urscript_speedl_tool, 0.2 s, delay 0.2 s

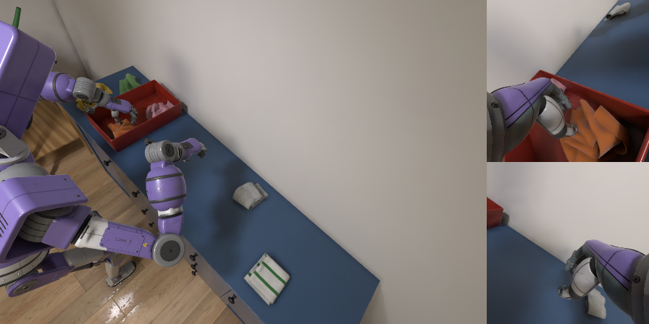R -73 819 532, 12 98 13, 67 -17 72, 34, tips 15 22 125, 21 71 125, 4 72 125, -13 72 122. L -402 921 758, 0 100 0, -94 0 -34, 34, tips 15 -22 124, 21 -71 125, 4 -72 125, -12 -72 122. Base. Camera 1000, 14 83 53, 99 -16 0

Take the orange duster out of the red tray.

speedl(in_tool([0.000, 0.000, 0.000, 0.00, 0.00, 0.00]), a=5) # right
rq_move(164) # right
set_thumb([0.000, 0.000, 0.000]) # right
set_index([0.000, 0.000, 0.000]) # right
set_middle([0.000, 0.000, 0.000]) # right
set_ring([0.000, 0.000, 0.000]) # right
speedl(in_tool([0.000, 0.000, 0.060, 0.00, 0.00, 0.00]), a=5) # left
rq_move(164) # left
set_thumb([0.000, 0.000, 0.000]) # left
set_index([0.000, 0.000, 0.000]) # left
set_middle([0.000, 0.000, 0.000]) # left
set_ring([0.000, 0.000, 0.000]) # left
set_base([0.000, 0.000, 0.00])
